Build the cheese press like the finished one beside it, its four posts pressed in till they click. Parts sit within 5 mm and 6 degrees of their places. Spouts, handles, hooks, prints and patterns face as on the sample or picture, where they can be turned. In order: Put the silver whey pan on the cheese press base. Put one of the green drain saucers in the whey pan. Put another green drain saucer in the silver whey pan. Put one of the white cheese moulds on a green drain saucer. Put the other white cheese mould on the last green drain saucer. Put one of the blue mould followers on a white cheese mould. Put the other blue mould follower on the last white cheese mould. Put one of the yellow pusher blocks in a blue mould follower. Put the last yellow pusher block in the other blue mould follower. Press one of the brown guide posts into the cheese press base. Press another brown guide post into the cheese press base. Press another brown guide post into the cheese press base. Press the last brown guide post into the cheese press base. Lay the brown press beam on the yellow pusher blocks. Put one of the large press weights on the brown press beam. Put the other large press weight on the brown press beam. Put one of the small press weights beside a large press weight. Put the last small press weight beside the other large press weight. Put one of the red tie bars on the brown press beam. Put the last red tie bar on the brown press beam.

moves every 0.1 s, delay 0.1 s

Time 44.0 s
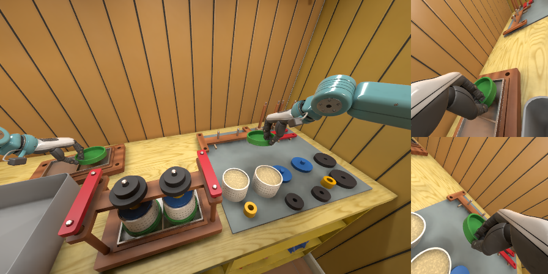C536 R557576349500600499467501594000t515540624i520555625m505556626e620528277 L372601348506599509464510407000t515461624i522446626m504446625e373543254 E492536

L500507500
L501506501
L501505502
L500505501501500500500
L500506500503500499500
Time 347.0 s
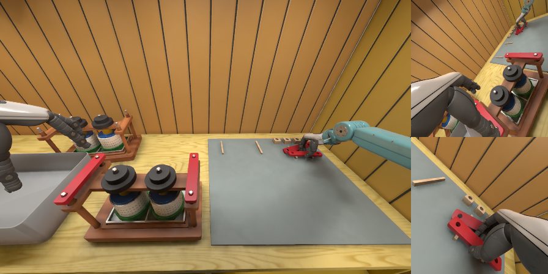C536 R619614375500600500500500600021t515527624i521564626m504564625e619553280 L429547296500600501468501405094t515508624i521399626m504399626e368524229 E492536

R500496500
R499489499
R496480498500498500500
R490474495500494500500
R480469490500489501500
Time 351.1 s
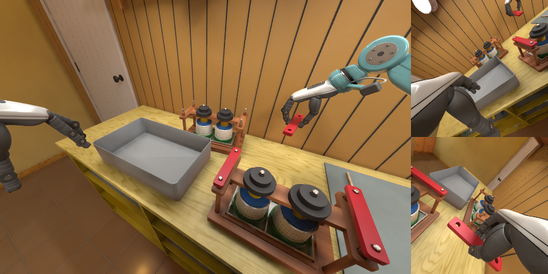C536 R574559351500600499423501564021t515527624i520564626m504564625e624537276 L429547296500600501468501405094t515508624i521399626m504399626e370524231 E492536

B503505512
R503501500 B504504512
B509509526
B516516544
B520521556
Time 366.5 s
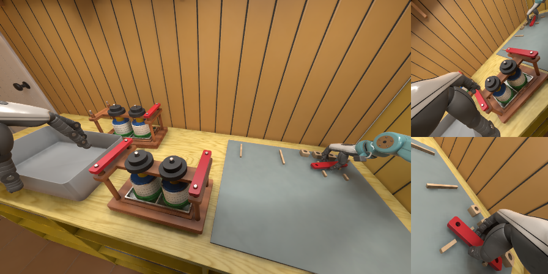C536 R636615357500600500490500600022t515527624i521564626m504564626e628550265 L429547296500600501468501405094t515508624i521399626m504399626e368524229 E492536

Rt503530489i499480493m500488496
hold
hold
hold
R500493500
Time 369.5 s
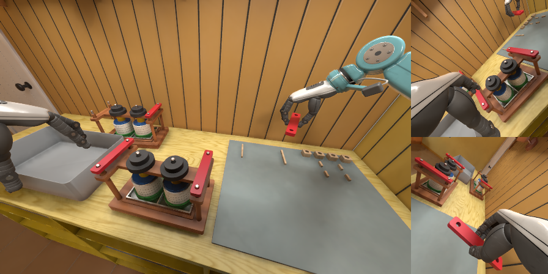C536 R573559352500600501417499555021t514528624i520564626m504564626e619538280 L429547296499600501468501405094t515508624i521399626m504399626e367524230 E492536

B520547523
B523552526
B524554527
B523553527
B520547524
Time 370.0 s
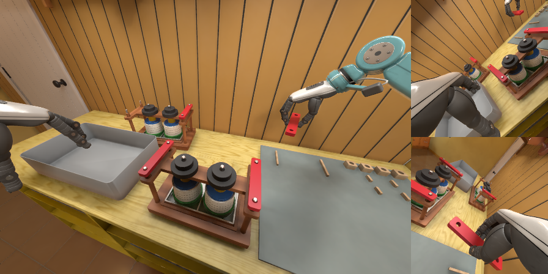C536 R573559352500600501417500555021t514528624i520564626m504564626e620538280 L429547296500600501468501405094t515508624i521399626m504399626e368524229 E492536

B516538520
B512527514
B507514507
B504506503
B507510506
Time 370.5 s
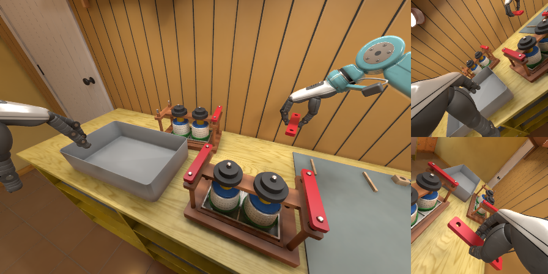C536 R573559352501600500417500556021t514528624i520564626m504564626e620538280 L429547296500600501468501405094t515508624i521399626m504399626e369524229 E492536

B515522513
B523534520
B529542524
B532547527
B533549528
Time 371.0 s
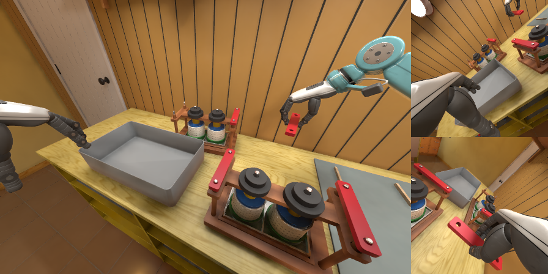C536 R573559352500600501417500555021t514528624i520564626m504564626e620538280 L429547296500600501468501405094t515508624i521399626m504399626e368524229 E492536

B532547527
R499500500 B529542524
B523534519
B516523513
B508511507
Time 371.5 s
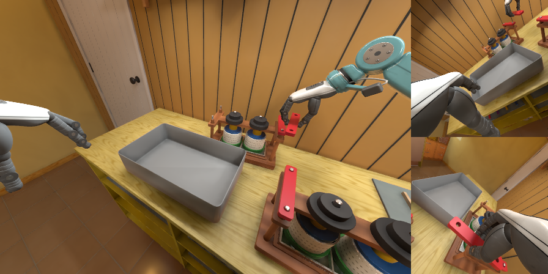C536 R573559352500600500417500556021t514528624i520564626m504564626e620538280 L429547296500600501468501405094t515508624i521399626m504399626e368524229 E492536

B505506504
B509510506
B519520513
Rt503529489i500480492 B528531520
B535539524
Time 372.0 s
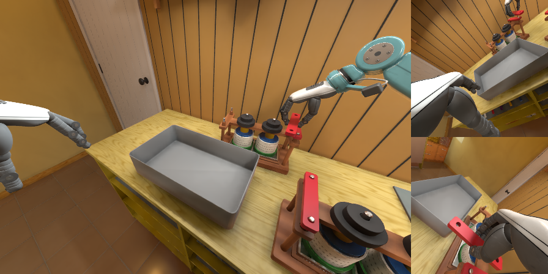C536 R573559352500600501417499556021t514528624i520564626m504564626e619538281 L429547296499600501468501405094t515508624i521399626m504399626e367524230 E492536

B539543527
B540543527
B538541526
B533537523
B526530519
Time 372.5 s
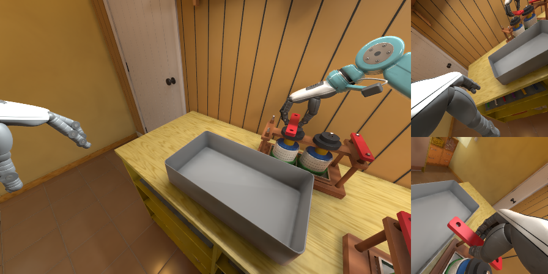C536 R573559352500600500417500555021t514527624i520563625m504564626e620538280 L429547296500600501468501405094t515508624i521399626m504399626e368524229 E492536

B518520513
B509509506
hold
hold
hold
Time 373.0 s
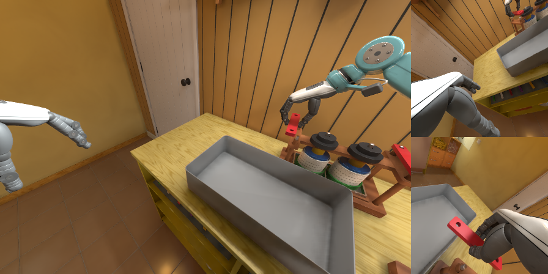C536 R573559352500600500417500556021t514527624i520563625m504564626e620538280 L429547296500600501468501405094t515508624i521399626m504399626e368524229 E492536

hold
hold
hold
R509504507
R519508515
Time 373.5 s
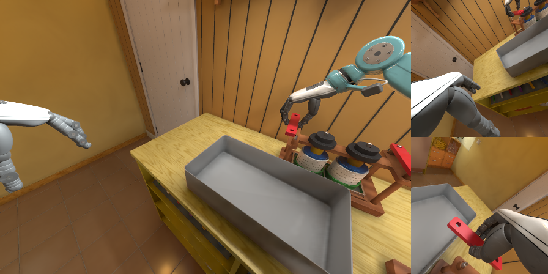C536 R573559352500600501417500556021t514527624i520563625m504564626e620538280 L429547296500600501468501405094t515508624i521399626m504399626e368524229 E492536

R528513523500500501500
R533515527501499501500
R529514524
R521510517
R511505508
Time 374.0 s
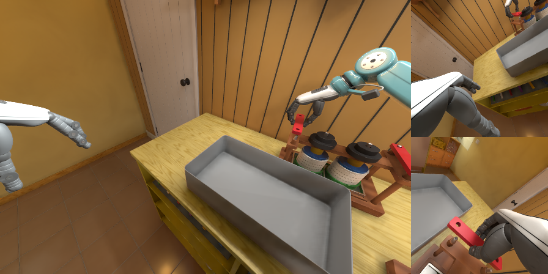C536 R586565363499600501416498555021t514527624i520563625m504564626e616540285 L429547296500600501468501405094t515508624i521399626m504399626e368524229 E492536

R504501503
hold
hold
hold
hold
hold
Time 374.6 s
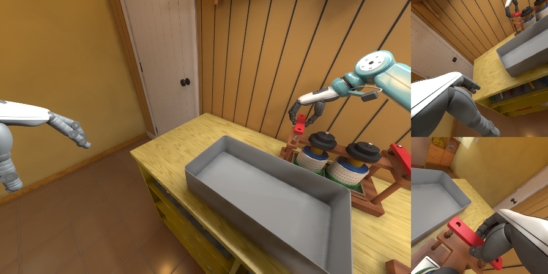C536 R589567365499600501416499555021t514527624i520563625m504564626e614540287 L429547296500600501468501405094t515508624i521399626m504399626e368524229 E492536

R501505500
R501509499
R501511499
R500511500t504530489
hold
R500502500
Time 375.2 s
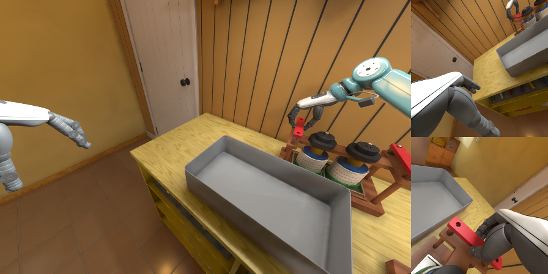C536 R590571365499600501416499555021t514527624i520563625m504564626e615542286 L429547296500600501468501405094t515508624i521399626m504399626e368524229 E492536

hold
hold
hold
R500504500
R500508500
R500511500
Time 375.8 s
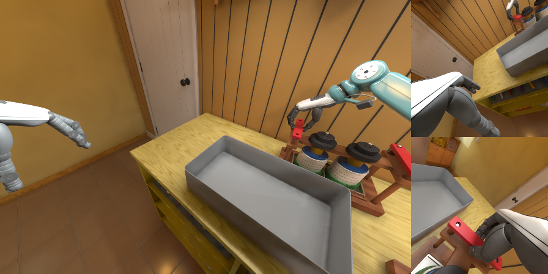C536 R590573365499600501416499555021t515527624i520563625m504564626e615542286 L429547296500600501468501405094t515508624i521399626m504399626e368524229 E492536

R500510500
R500510500
R501514500
hold
hold
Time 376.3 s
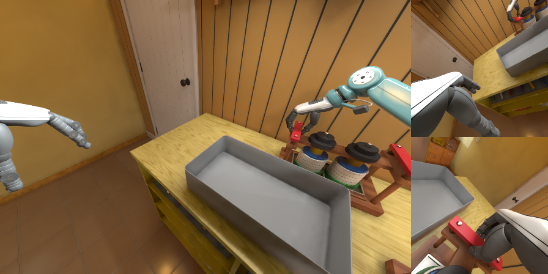C536 R590575365499600503416497555021t515527624i520563625m504563625e616544285 L429547296500600501468501405094t515508624i521399626m504399626e368524230 E492536

R501507500
R501503500
R501503500
R501503500
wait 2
R500504500t502516496i500490497m500494498
Rt499500500i500499500m500499500
Rt500499500i500501500m500501500
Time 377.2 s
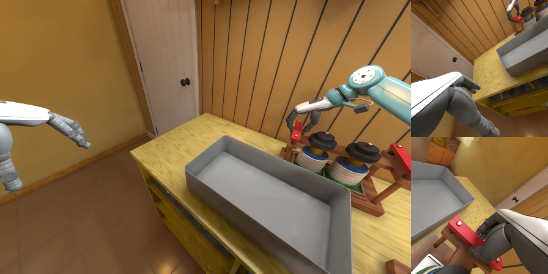C536 R590575365499600502416498555022t515527624i520563625m504564625e616544285 L429547296500600501468501405094t515508624i521399626m504399626e368524229 E492536

Rt500499500i500502500m500502500
R501504500t500499500i500502500m500502500
R501500500t500498500i500503500m500503500
R500491500t501493500i500508500m500508500e499494501
R498481498t501495500e500489499
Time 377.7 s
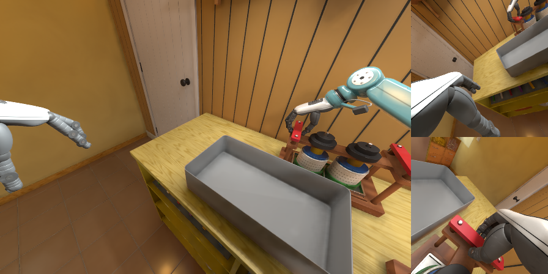C536 R590576365499600501416499555028t514524624i520567626m504567626e616544285 L429547296500600501468501405094t515508624i521399626m504399626e368524229 E492536

R491476489i501505500
R483475478
R476478468
R471482462
R468484460
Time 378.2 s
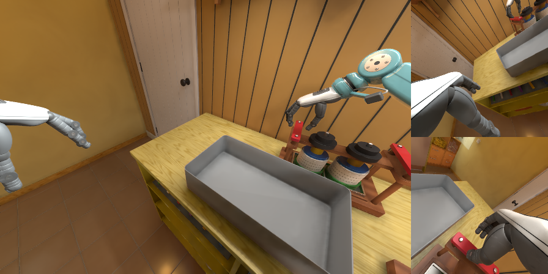C536 R583564357500600502416499555040t515519624i521574626m504574626e620540280 L429547296500600501468501405094t515508624i521399626m504399626e368524229 E492536

R468483460499501500500
R468483459
R467483459
R468484459
R468484460
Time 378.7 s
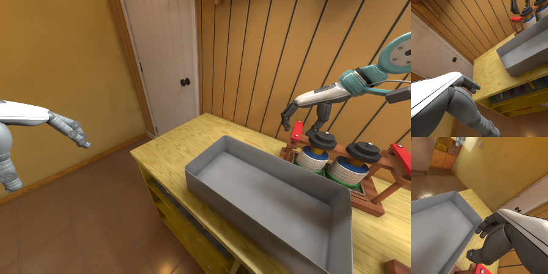C536 R566556335500600501417499556040t515519624i521574626m504574626e625539271 L429547296500600501468501405094t515508624i521399626m504399626e368524229 E492536

R469484461
R470484462e498491502
R476488470499500500500e497491503
R483492479e497492503
R492496490
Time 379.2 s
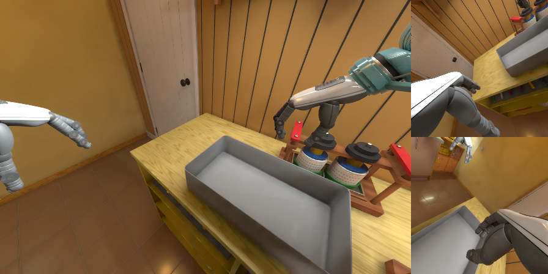C536 R551548315500600501417500556040t515519624i521574626m504574626e625536271 L429547296500600501468501405094t515508624i521399626m504399626e368524229 E492536

R498499497499500501500
R500500500
hold
hold
hold
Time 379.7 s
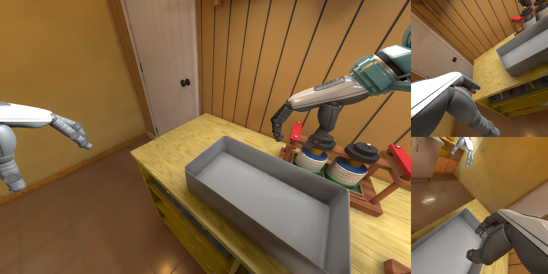C536 R548548313500600500417500556040t515519624i521574626m504574626e625535272 L429548296500600501468501405094t515508624i521399626m504399626e368524229 E492536

hold
hold
hold
hold
hold
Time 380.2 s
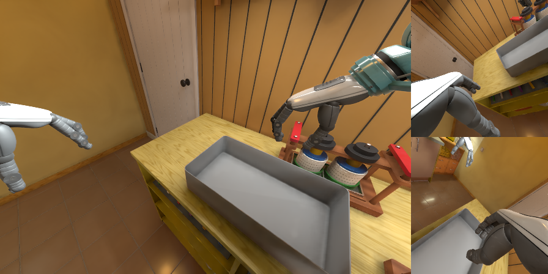C536 R548548313500600500417500556040t515519624i521574626m504574626e625535272 L429548296500600501468501405094t515508624i521399626m504399626e368524229 E492536

hold
hold
hold
hold
hold
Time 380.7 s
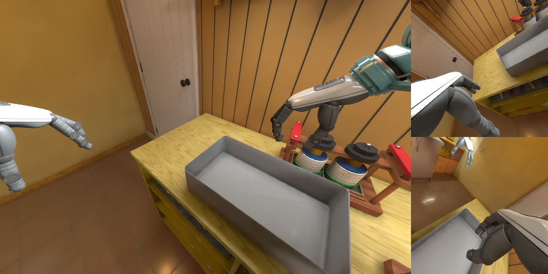C536 R548548313500600500417500556040t515519624i521574626m504574626e625535272 L429548296500600501468501405094t515508624i521399626m504399626e368524229 E492536

done
